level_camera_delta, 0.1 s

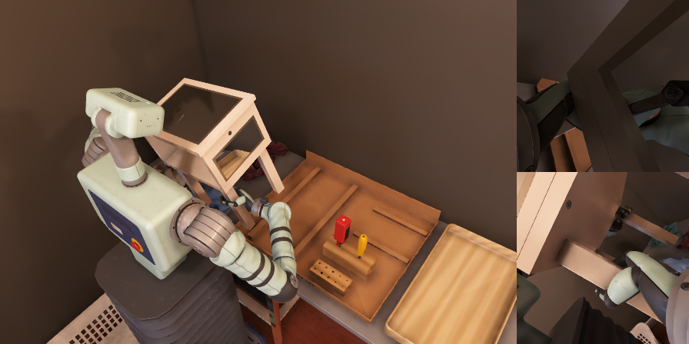R -223 1026 951, -96 -15 -24, -24 1 97, 0, tips 9 30 99, 16 44 99, 4 38 100. L -253 977 1233, 45 0 -89, -89 -10 -45, 0, tips 4 -36 97, 17 -41 99, 4 -43 102. Base. Camera 1373, -6 69 72, 100 9 0

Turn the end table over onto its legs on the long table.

R493494512502496501500t510537478i500484493m500493496 L490494511502498508500t515467478i499516492m500514493 B500500500
